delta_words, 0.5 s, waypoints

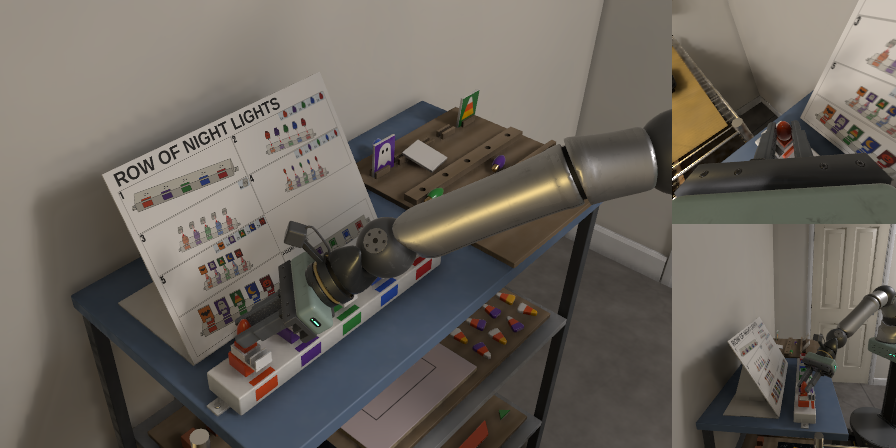R -123 741 740, -82 56 -9, -12 -1 99, 21. Base. Camera 1703, 0 61 80, 100 0 0

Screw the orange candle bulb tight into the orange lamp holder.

R left 1 down 2 cw 23 close 3 B500500500
